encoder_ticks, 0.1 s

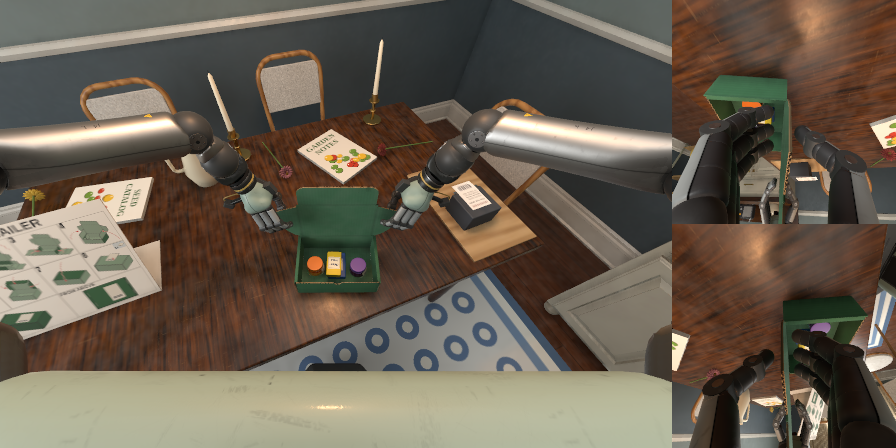R joints 89 45 -105 96 -55 14 -38, 551 -153 932, 0 42 -91, -100 -1 0, 21, tips 0 -21 145, 23 18 146, 0 18 147, -23 18 147. L joints 91 45 -108 96 -53 14 -37, 546 150 929, -1 -42 -91, 100 -1 0, 23, tips 0 21 144, 23 -21 146, 0 -19 146, -23 -19 146. Torso joints 787. Base. Head 0 55. Camera 128 0 1505, 57 0 -82, 0 -100 0
3064,2564,856,3136,1419,2204,1610,21,0,-21,145,23,18,146,0,18,147,-23,18,147,3086,2556,818,3146,1440,2210,1628,23,0,21,144,23,-21,146,0,-19,146,-23,-19,146,787,0,0,2048,2049,2674

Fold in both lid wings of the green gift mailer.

3064,2566,856,3137,1420,2204,1610,19,0,-17,144,23,16,146,0,16,146,-23,16,146,3086,2558,818,3147,1441,2211,1627,21,0,19,144,23,-19,146,0,-17,146,-23,-17,146,787,0,0,2048,2049,2673
